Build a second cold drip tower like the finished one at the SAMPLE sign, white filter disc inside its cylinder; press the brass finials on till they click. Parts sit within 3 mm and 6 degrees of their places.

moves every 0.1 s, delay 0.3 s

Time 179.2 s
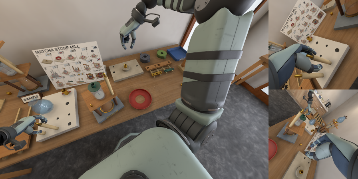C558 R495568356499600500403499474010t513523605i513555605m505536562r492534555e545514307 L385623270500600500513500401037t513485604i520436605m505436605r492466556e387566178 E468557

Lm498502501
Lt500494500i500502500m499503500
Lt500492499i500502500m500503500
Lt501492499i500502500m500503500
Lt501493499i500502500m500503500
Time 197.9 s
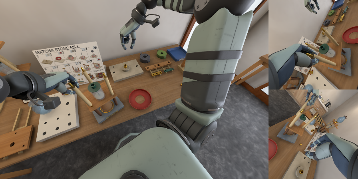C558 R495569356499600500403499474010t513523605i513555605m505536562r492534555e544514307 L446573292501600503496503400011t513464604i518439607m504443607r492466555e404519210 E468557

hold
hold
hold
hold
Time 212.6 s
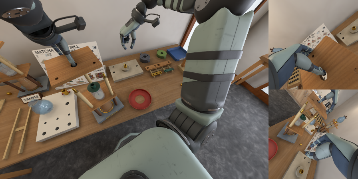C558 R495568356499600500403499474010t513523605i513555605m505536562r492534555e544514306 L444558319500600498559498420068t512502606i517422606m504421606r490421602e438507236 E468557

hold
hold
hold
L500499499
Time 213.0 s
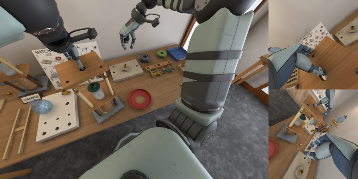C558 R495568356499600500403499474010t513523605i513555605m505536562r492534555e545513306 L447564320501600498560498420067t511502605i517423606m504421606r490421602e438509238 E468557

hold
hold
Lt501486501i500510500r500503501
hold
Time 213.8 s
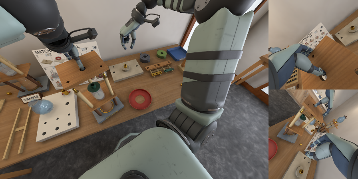C558 R495568356499600500403499474010t513523605i513555605m505536562r492534555e544514306 L447564320501600498560498420067t512502605i517423606m504422606r490422602e438509238 E468557

L499506494
L499506495501499499500
L500506496
L500505497
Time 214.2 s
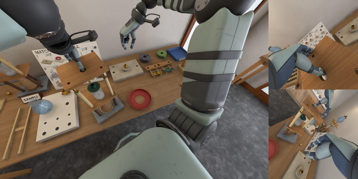C558 R495569356499600500403499474010t513523605i513555605m505536562r492534555e544514306 L447565319501600498561498421067t512502605i517423606m504422606r490421602e438509238 E468557

L500505498
L499505499
L499505498
L499504498
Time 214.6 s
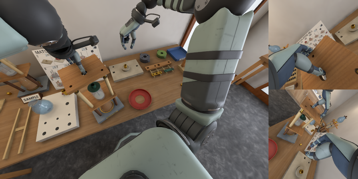C558 R495568356499600500403499474010t513523605i513555605m505536562r492534555e544514306 L447568319501600499561498421067t512502605i517423606m504422606r490421602e436509238 E468557

L500502498
hold
hold
hold
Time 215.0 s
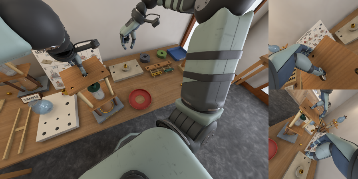C558 R495568356499600500403499474010t513523605i513555605m505536562r492534555e544514306 L447571319501600499562498421067t512502605i517423606m504422606r490421602e435510238 E468557

hold
hold
L498499497
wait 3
L500504498
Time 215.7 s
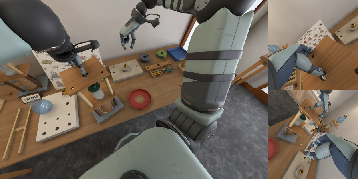C558 R495568356499600500403499474010t513523605i513555605m505536562r492534555e544514306 L446571318501600499562498421067t512502605i517423606m504422606r490421602e435510238 E468557

L500509498
L500511498
L500509498
L500505498
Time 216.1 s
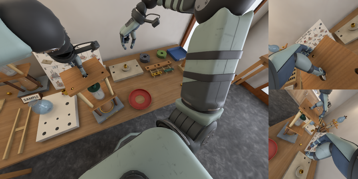C558 R495568356499600500403499474010t513523605i513555605m505536562r492534555e544514306 L446572318501600499561498421067t512502605i517423606m504422606r490421602e435510238 E468557

hold
hold
hold
hold
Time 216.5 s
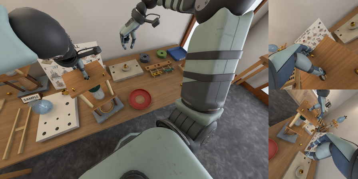C558 R495568356499600500403499474010t513523605i513555605m505536562r492534555e544514306 L447575318501600499561499421067t512502605i517423606m504422606r490421602e434511240 E468557

Rt500499500i500502501
Rt500492501i500510502m499501510
Rt500480502i502521502m498508527
Rt500471500i505528499m498532540
Rt500474497i505524497m498549533
Ri506514496m501541516
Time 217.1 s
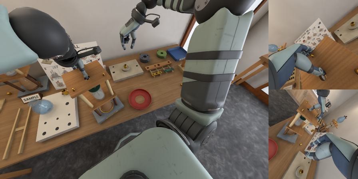C558 R495569356499600500403499474016t513520605i513561607m505536568r492534555e544514306 L447575318501600499561498421067t512502605i517423606m504422606r490421602e434511240 E468557

Rt500492498m503527502
Rm502512499
hold
hold
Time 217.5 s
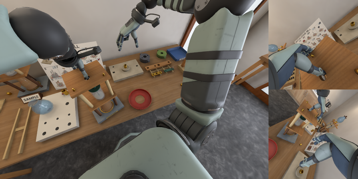C558 R495569356499600500403499474080t513492604i519586605m504581606r492534555e544514306 L447575318501600499561498421067t512502605i517423606m504422606r490421602e434511240 E468557

hold
R496506498t500503501i500498500m500496500 Lt500493501i500505501m501501500r500501500
R490514498t500506501i500495500m500492500 L499500498t499500500i500501500m500501500r500500501
R484524498t500509501i500492500m500490500 Lt500501500i500499500m500499500r500499500
R478531498t500511501i500494499m500489500 Lr500499500
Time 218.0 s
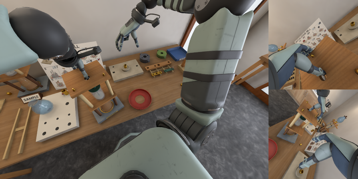C558 R495568356499600500403499474081t513490603i520586605m505590605r492534555e544514306 L447575318501600499561498421067t512502605i517423606m504422606r490421602e434511240 E468557

R473539498500499500500t500511500m500489500 Lt500500501i500499500m500498500r500499500
R471543498t500511500i500496499m500489500 L500498499t500501500i500499500r500498500
R470544498500499500500t500510499i500494499m500489500 L500492499t500502500i500497500m500497500r500497500
R470543497t500509500i500491500m500495500 L500486498
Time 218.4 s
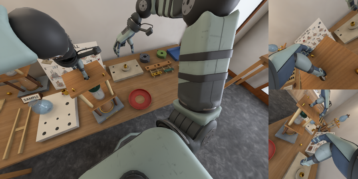C558 R489578356499600500403499474067t513499605i520576607m505580605r492534555e537515307 L446575318501600499561498421071t512504605i518421606m504421606r490420603e433511240 E468557

R470544497t500504500i500496500m500495500 L499481496500502500500
R470544497501499500500t500503500i500496500 L497478495500505500500i500498500m500497500r500497500
R470543498t500504500m500497500 L489478490500509500500i500498500r500497500
R469543499500499500500t501520496i500490498m500490497r500500498 L481480485501513500500i500498500
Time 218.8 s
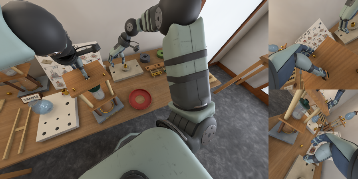C558 R476597355500600500404500473045t513511604i519570605m505567605r492534555e525522311 L446573318501600499562498421075t512506605i518418606m504418606r490418603e435510238 E468557

R469544498t500501500i500499500m500499500r500500501 L474484479501516500500t500501500m500499500e466503471
R470544498t500496500i501500500m500502500r500500501 L471486476500517500500i500499500e463507469
R471542498501499501500i500503501r500500501 L470488475500518500500
R473540499i500501500 L471491475500518501500
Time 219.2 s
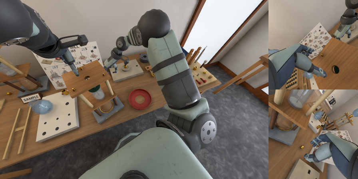C558 R463616355500600500404500471033t513518604i519564605m505563605r492534555e514534317 L442564315501600499551499414078t512506605i518415606m504415606r490415603e430508231 E468557

R478534499 L473493477500518501500
R482527499 L475494478500518500500
R488519499 L477495479500518500500
R493512498 L477496480500518501500
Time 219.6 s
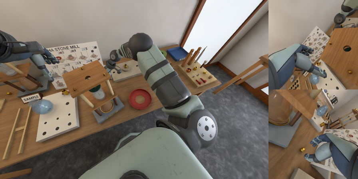C558 R450637355500600500405500470038t513514604i520564605m505564605r492534556e506553322 L428558304500600499524499403079t512507604i518415606m504415606r490415603e413513213 E468557

R497505499 L479496481501518501500
L480497482500518500500
L480497483500518500500
L481496483500518501500
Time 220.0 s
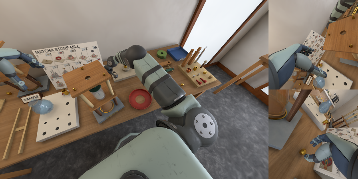C558 R445644355500600500405500470038t513514604i520564605m505565605r492534555e505559322 L419557296500600499500499400080t512507604i518415605m504415606r490415603e407518205 E468557

L481496483500518501500
L481496483500517500500
L482497484500514500500
L484497485500511501500
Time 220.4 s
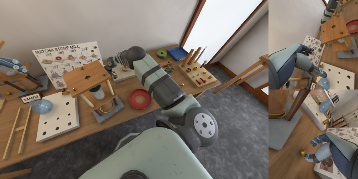C558 R444645355500600500405500470038t513514604i520564605m505565605r492534555e505560323 L408555288499600500471499404080t512507604i518415605m504415606r490415603e402523198 E468557

L487498488500508501500
L492498491500505500500
L496498495
hold
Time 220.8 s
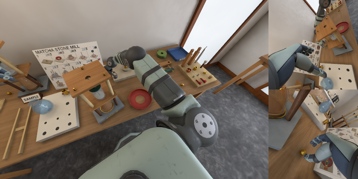C558 R445645355500600500405500470038t513514604i520564605m505565605r492534555e505560323 L401554282500600500454500411080t512507604i518415605m504415606r490415603e402523197 E468557

hold
hold
hold
hold
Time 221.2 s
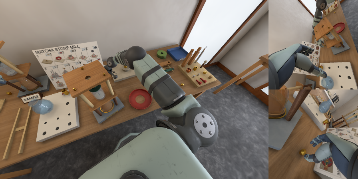C558 R445645355500600500405500470038t513514604i520564605m505565605r492534555e505560323 L398554280500600500450500413080t512507604i518415605m504415606r490415603e403523196 E468557

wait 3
R502499500 L504500501
Le497502505
hold
hold
R503506500
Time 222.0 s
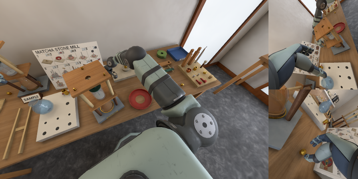C558 R445645355500600500405500470038t513514604i520564605m505565605r492534555e505560323 L399554280500600500450500413080t512507604i518415605m504415606r490415603e402523197 E468557

R505512501500499500500
R504516501
R503517500
R502514499
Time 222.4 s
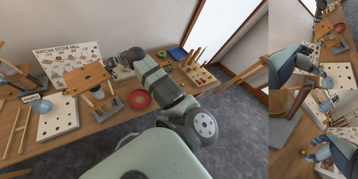C558 R445647356500600500405500470038t513514604i520564605m505565605r492534555e505561323 L399554280500600500450500413080t512507604i518415605m504415606r490415603e402523197 E468557

R501510499
R501505499
hold
hold
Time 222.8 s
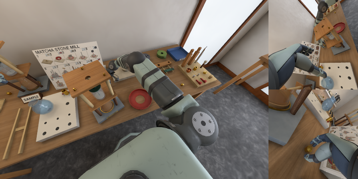C558 R446653356500600500405500469038t513514604i520564605m505565605r492534555e505567324 L399554280500600500450500413080t512507604i518415605m504415606r490415603e402523197 E468557

Rt500502500i500499500m500499500
Rt500505500i500496500m500496500
Rt500505500
Rt500504500i500496500m500496500
Rt500504500i500496500m500496500
Ri500496500m500496500
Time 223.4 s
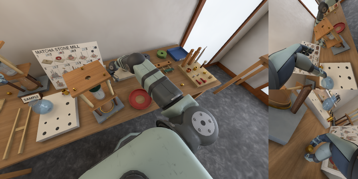C558 R446654356500600500405500469033t513517604i520562605m505562605r492534555e505568324 L399554280500600500450500413080t512507604i518415605m504415606r490415603e402523197 E468557

Rt500503500i500496500m500496500
Rt500503500i500496500m500496500
Rt500503500i500496500m500496500
Rt500504500i500496500m500496500
